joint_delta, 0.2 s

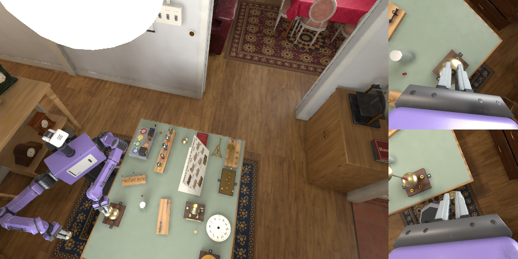R joints 129 82 76 118 67 100 -13, 479 -324 256, 42 15 -89, 34 -94 0, 15. L joints 129 13 69 93 87 72 31, 525 -58 227, 40 -19 -90, -42 -91 0, 15. Torso joints 733. Base. Camera 1100 188 1795, -34 37 -86, 70 71 3

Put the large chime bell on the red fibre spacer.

R500500500500500500500485 L485500490511485480522485 B500500500
